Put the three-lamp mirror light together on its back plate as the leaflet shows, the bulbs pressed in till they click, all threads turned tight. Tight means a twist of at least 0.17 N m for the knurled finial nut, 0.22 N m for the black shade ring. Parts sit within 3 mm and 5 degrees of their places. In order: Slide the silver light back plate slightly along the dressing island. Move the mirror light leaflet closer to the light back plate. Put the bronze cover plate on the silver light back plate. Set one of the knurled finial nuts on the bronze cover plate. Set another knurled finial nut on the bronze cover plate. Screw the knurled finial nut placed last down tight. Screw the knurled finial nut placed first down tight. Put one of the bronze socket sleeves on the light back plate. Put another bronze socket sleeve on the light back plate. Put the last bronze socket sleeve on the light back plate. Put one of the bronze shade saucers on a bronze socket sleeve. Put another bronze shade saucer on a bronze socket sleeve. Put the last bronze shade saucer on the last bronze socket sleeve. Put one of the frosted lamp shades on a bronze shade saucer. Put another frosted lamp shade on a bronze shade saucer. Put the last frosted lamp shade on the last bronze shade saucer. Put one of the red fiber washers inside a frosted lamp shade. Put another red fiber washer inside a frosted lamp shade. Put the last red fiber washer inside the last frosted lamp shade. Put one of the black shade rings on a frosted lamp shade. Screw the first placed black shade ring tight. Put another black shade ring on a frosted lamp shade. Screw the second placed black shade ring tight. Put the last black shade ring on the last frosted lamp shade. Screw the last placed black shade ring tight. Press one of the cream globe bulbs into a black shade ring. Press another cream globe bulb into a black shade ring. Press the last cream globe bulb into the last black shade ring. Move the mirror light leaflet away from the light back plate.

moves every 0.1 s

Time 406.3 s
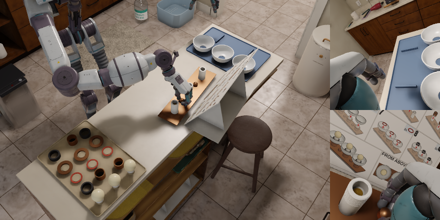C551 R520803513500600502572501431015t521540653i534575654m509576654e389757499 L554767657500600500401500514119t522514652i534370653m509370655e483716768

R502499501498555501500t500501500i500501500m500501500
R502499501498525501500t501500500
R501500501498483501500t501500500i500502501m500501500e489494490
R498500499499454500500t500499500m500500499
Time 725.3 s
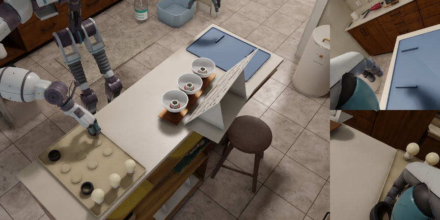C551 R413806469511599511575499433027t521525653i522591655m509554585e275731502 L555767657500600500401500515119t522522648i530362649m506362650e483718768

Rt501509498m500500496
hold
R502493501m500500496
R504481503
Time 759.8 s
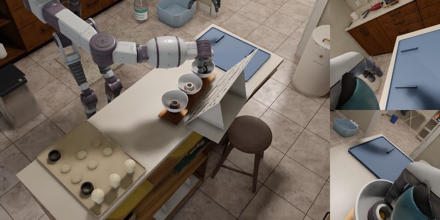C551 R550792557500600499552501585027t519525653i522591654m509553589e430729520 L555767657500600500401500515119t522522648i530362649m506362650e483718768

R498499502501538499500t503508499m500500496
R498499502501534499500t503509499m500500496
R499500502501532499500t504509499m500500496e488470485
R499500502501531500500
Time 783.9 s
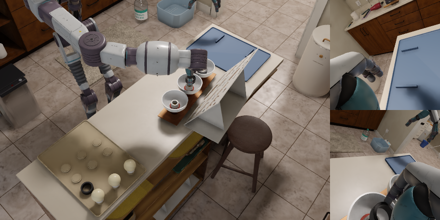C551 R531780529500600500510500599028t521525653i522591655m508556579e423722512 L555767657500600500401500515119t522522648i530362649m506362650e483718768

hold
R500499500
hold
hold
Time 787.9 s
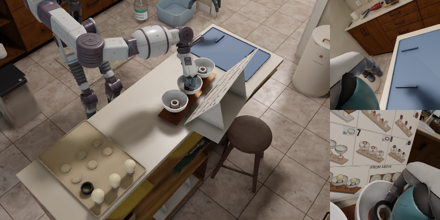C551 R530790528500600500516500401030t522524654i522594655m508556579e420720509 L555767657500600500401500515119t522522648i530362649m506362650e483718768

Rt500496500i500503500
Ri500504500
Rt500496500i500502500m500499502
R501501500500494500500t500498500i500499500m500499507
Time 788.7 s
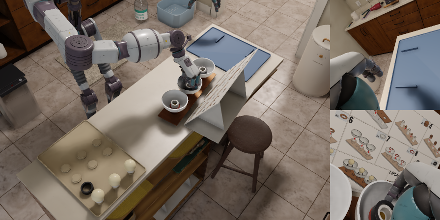C551 R530791528499600499567500426034t522520654i522596655m508554589e410717502 L555767657500600500401500515119t522522648i530362649m506362650e483718768

R500499499502449499500m500500503e462496475
R500500500502451499500m500500503e469491481
R500498500502457498500e476489486
R500498500502463498500
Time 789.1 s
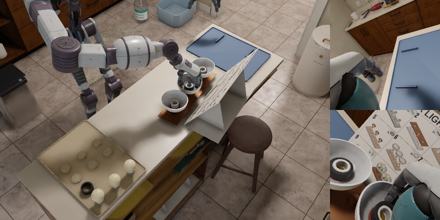C551 R530791528499600498598501482034t522520654i522596655m508554592e399713495 L555767657500600500401500515119t522522648i530362649m506362650e483718768

R499500499502467499500m500500501
R500499499502468499500
R500499499502469499500
R500500499502470499500
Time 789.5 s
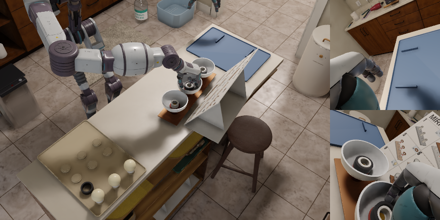C551 R530790528500600499596500527034t522520654i522596655m508554593e396717493 L555767657500600500401500515119t522522648i530362649m506362650e483718768

R501500500501469500500e505533506
R501500500501466500500e511546513
R500501500501465500500e518544518
R499501500501462501500
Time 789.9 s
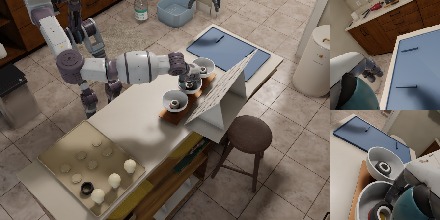C551 R530791528501600500573500568034t522520654i522596655m508554593e400732497 L555767657500600500401500515119t522522648i530362649m506362650e483718768

R500500500500458501500
R501500501500454501500t500504500i500497500
R501501502500451501500t500505500i500495500e554492540
R501499502500468501500t500505500i500495500e538486527
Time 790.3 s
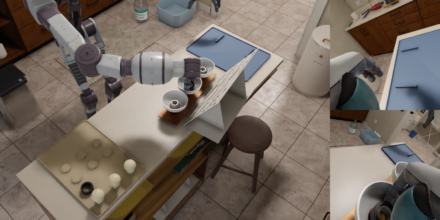C551 R530791528501600500517499599030t522523654i522592655m508554593e417735510 L555767657500600500401500515119t522522648i530362649m506362650e483718768

R501499501500506501500t500505500i501495500
R499499499499536502500t499504499i500498499m500500499e464498470
R497500499500546501500t500508499i501495499m500500497
R498498500500545500500t502510498i500492498m500499496
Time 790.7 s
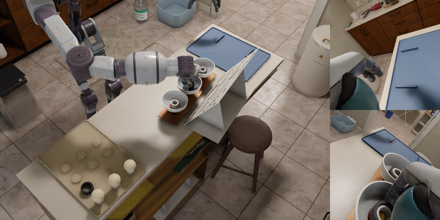C551 R530791528499600499552502586028t520524653i522592654m509554592e409733503 L555767657500600500401500515119t522522648i530362649m506362650e483718768

R499499501501542499500t502508499i501490499m500500496e463489474
R500499501501538499500t502508499i501489499m500500496
R499499501501536499500m500500496
R499499501500535499500t502509499m500500496
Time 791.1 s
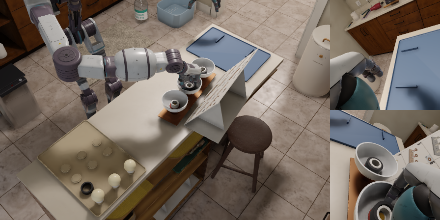C551 R530791528499600500589501545027t520524653i522590655m509554586e398727495 L555767657500600500401500515119t522522648i530362649m506362650e483718768

R499499501500534499500m500500496e488497493
R499500502500534499500e490521498
R499500502500537499500m500500496e494541504
R500499502499540500500e502543510
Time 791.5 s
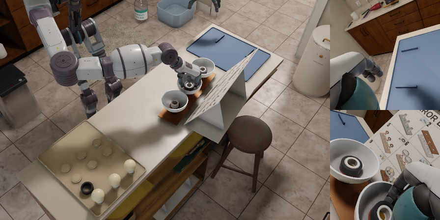C551 R530791528500600501600500490027t520525653i522591655m509554581e394732494 L555767657500600500401500515119t522522648i530362649m506362650e483718768

R500500501499543500500
R501500501499547500500t503508499i501490498m500502498
R501499502498550500500
R501499502498551501500e537504525
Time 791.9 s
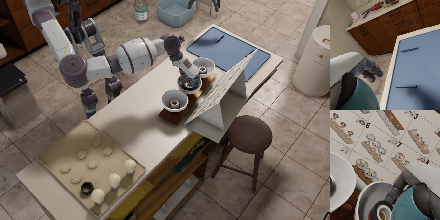C551 R530791528500600501572501431028t521525653i522591655m509556578e401742500 L555767657500600500401500515119t522522648i530362649m506362650e483718768

R501499501498552501500t501504499i501495499m500499500
R502499501498552501500t501500500i500500501m500499501e544504536
R501499502498541501500t501500500i500501500
R501498502498522501500t501500500i500501500
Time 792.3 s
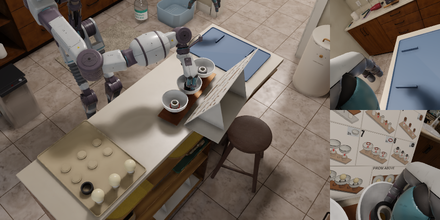C551 R530791528501600501518501402030t522523653i522593655m509555579e416744512 L555767657500600500401500515119t522522648i530362649m506362650e483718768

R500501500499496501500t500499500
R499500499499471501500i499500500e479492479
R498500499499455500500t500496500i500503500
R498499499500449499500i500504500e459491467
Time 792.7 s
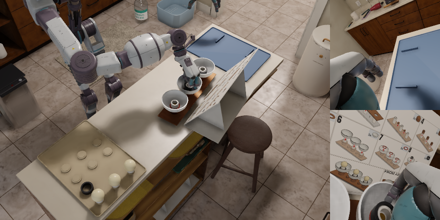C551 R530791528499600499557500418033t522521653i521595655m509555579e410742507 L555767657500600500401500515119t522522648i530362649m506362650e483718768

R498500500501448499500i500502500m500499505
R499499500502449499500m500500507e464493475
R500500500502452499500m500500507e472488480
R500499499502457499500m500500507e480486485
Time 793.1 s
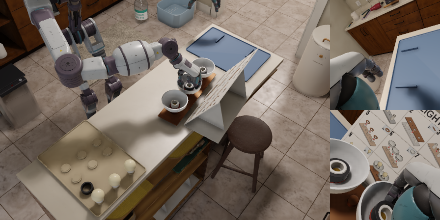C551 R530791528499600498597501474035t522520653i521596655m509555587e397738497 L555767657500600500401500515119t522522648i530362649m506362650e483718768

R500498499502461499500m500500506
R500499499503463499500t500501500
R500499499503464499500m500500502
R500500499502464499500m500500501
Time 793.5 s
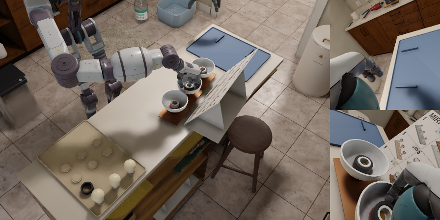C551 R530791528499600499596501527035t522520653i521596655m509554592e394736495 L555767657500600500401500515119t522522648i530362649m506362650e483718768

R500500500501463499500m500500501
R500499500501463500500e519507512
R501500500501461500500
R501500500501458501500
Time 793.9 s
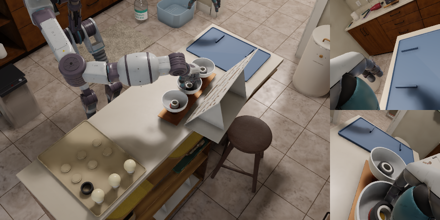C551 R530791528501600499569500573034t522520653i521596655m509554593e401740499 L555767657500600500401500515119t522522648i530362649m506362650e483718768

R500500501501455501500t499501500i500498500e543496529
R501499501501452501500t499505500i500494500
R501499500500454501500t500505500e552480538
R501500502500485501500t500505500i501494500
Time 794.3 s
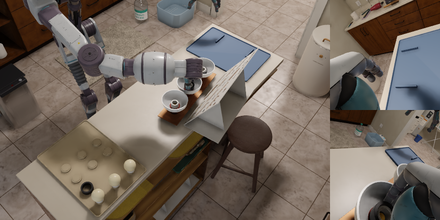C551 R530791528501600501518499598029t521523653i522592655m509554593e419737512 L555767657500600500401500515119t522522648i530362649m506362650e483718768

R500499501499523501500t500501500i500497500e477500480
R498499499500543501500t500506499i501495499m500500498
R497498499500546500500t502510498i501492498m500499496e454502466
R498500500501544500500i501490498
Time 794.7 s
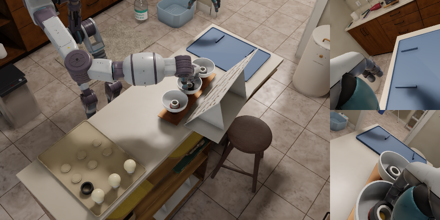C551 R530791528499600499558501581028t520524653i522591655m509554591e407737503 L554767657500600500401500515119t522522648i530362649m506362650e483718768

R499499501501541499500m500500496
R500499501501538499500m500500496e472487481
R499499501500537499500m500500496e479490487
R498499501500536499500m500500496e484509494
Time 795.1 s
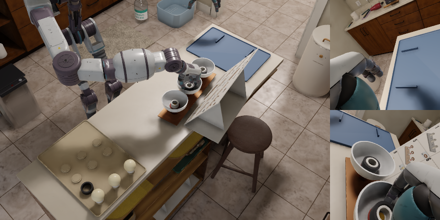C551 R530791528499600500595501532028t520524653i522590655m509554585e396733495 L555767657500600500401500515119t522522648i530362649m506362650e483718768

R499499502500536499500e489522499
R499499501500537499500m500500496
R500499501499539500500
R500499502499541500500
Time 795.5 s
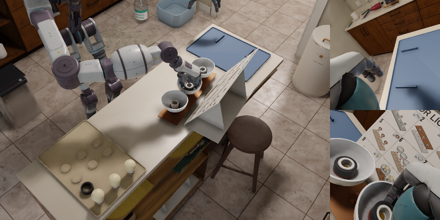C551 R530791528500600500598501480027t521524653i522591655m509554581e394739496 L555767657500600500401500515119t522522648i530362649m506362650e483718768

R500499502499545500500m500501498
R500499501499548500500e527506518
R501499502499551501500
R501499502499552501500t502505500i501494499e541504529
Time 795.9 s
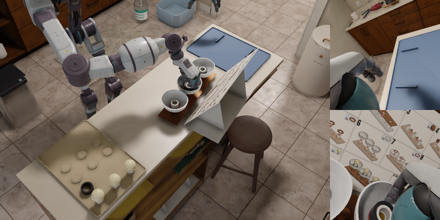C551 R530791528500600502563501422028t521524653i522591655m509555579e403742502 L555767657500600500401500515119t522522648i530362649m506362650e483718768

R501499502498552501500t500501500i500499500
R501499501498546501500t500500499i500501500m500500501
R501499502498528502500t500500499
Rt501499500i500501500
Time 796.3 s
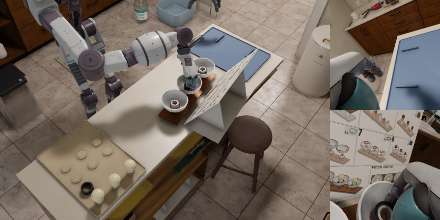C551 R530791528500600501516501401030t520523652i522593655m509555580e417745513 L555767657500600500401500515119t522522648i530362649m506362650e483718768

hold
Rt500497501i499502500
Rt500499500
Rt500499500i500502500
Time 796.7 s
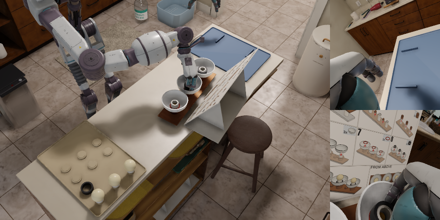C551 R530791528500600500516500401033t521521653i521595655m509555580e418745514 L555767657500600500401500515119t522522648i530362649m506362650e483718768

R500501500500484500500m500499504e487494486
R500501499500462499500m500500507
R498500498501447499500m500500508e456490463
R497499499501443499500m500500507
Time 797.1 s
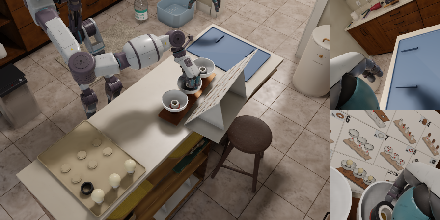C551 R530791528499600499565500424034t521521653i521596655m509554588e408742505 L555767657500600500401500515119t522522648i530362649m506362650e483718768

R498499499502446499500m500500505e459491471
R499500500502450499500m500500503e468486476
R501498500502455498500m500500502
R500498500502459498500
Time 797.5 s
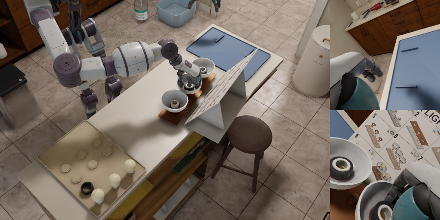C551 R530791528499600498597501475034t521521653i521596655m509554592e396737496 L555767657500600500401500515119t522522648i530362649m506362650e483718768

R500499500503462499500m500500501e491497495
R500499498502464499500
R501499499502464499500
R500501500502464500500
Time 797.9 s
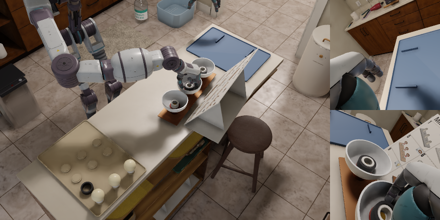C551 R530791528500600499594500534034t521521653i521596655m509554593e394736495 L555767657500600500401500515119t522522648i530362649m506362650e483718768

R501499500501464500500
R500499500501462500500
R500500500501459500500
R501500500501457500500t500501501i500498500e538499525
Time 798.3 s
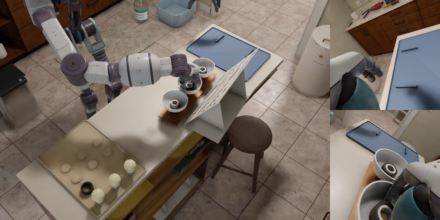C551 R530791528501600499562500578034t521521653i521596655m509554593e403740501 L555767657500600500401500515119t522522648i530362649m506362650e483718768

R502499500501453500500t500504501i500494500
R501499501500452501500t500505500
R500500502500480501500t500505500i500499500
R500500501500518502500t500502499i500497499
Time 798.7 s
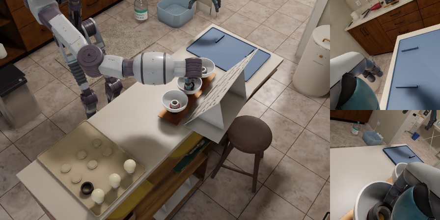C551 R530791528501600500526500597030t521523654i522592655m509554593e418738512 L555767657500600500401500515119t522522648i530362649m506362650e483718768

R498500499500540502500t500507499i501494499m500500498e460519474
R498499500500544500500t502510498i501490498m500499496
R499499501500544499500
R500499501500542499500t503509499i501489499m500500496
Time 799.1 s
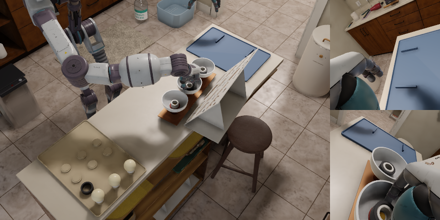C551 R530791528499600499572501570027t520525653i522592654m509553589e403743502 L554767657500600500401500515119t522522648i530362649m506362650e483718768

R499499501500540499500m500500496
R499499501500539499500i501490499m500500496e478500488
R499499501500539499500m500500496
R499499501500539499500
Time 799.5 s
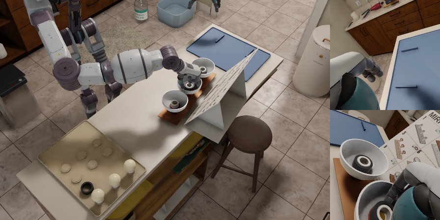C551 R530791528499600500599501514027t520525653i522591655m509554584e394743497 L555767657500600500401500515119t522522648i530362649m506362650e483718768

R500499501500539499500m500500496
R500500501500540500500
R500500501499543500500
R500499501499547501500t501508499m500501498e524504515
